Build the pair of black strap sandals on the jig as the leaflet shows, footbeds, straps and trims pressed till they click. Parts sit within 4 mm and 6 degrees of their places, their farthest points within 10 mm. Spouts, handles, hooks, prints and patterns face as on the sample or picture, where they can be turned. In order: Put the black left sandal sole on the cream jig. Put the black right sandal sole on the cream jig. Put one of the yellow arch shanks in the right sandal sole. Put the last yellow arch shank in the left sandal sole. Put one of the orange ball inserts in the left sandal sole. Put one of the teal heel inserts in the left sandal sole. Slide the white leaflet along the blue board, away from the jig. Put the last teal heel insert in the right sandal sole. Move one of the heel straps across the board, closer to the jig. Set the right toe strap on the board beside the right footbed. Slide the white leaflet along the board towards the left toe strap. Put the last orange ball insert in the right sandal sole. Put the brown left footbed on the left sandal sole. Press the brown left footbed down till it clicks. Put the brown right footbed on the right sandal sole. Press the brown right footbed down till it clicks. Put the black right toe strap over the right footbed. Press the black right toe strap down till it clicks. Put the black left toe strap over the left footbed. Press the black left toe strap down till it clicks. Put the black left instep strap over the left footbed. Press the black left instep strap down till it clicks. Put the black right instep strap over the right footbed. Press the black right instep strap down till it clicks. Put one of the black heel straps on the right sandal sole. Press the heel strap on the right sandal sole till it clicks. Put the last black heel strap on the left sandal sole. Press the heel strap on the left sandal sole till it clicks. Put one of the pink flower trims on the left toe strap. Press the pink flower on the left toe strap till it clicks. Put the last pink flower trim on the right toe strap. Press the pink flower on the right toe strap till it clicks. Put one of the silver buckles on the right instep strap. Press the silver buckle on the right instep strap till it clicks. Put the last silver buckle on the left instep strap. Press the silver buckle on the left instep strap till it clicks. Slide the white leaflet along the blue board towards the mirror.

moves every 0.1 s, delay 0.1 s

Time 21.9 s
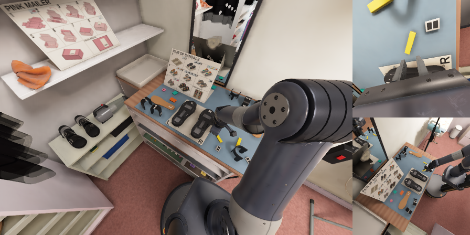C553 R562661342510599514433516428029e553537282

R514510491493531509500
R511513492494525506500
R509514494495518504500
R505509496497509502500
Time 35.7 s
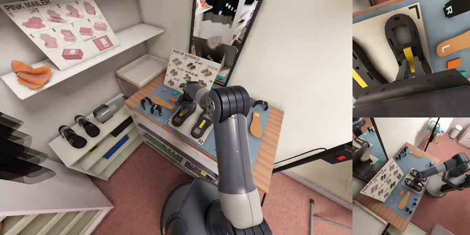C553 R511662382484598506419483557017e535561307

R504500499500500499500
R503500500498500495500
R500501500496500490500
R498502499496500489500
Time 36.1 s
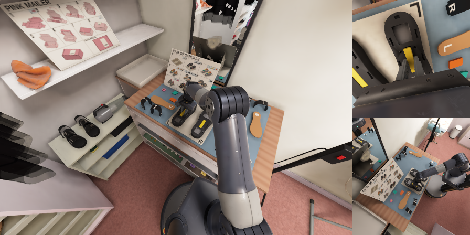C553 R511663382489599504419488557017e533564308

R498502499497500491500
R500501499498500494500
R499500499
hold
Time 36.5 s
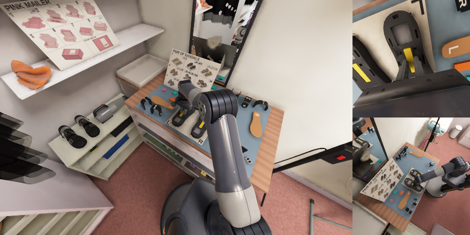C553 R511664382501600500418501557017e530566309

R500500499
hold
hold
R500499499500500501510
R500499499500500501509
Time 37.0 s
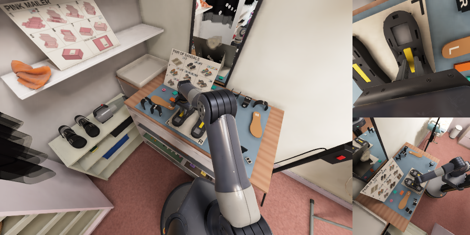C553 R511665382501600500418500557018e530567309

hold
hold
R501498499
R501493499500500499500
R501487499
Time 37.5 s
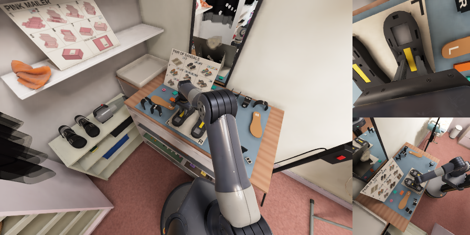C553 R511664382500600500418500557026e530566309

R500485499
R501486499
R501490499
hold
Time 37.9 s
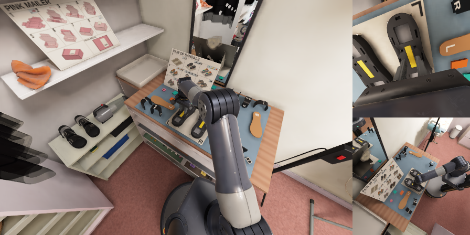C553 R511659382501600500418501557026e530564308

hold
hold
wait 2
R500499499 B500506500
B500517500
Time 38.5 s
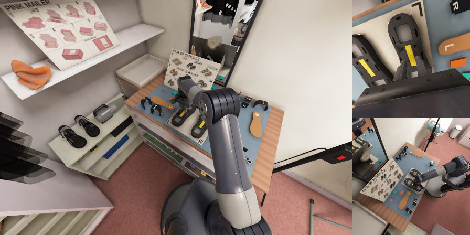C553 R511658382501600500418501557026e530564308

B500530500
B500541500
B500551500
B500558501
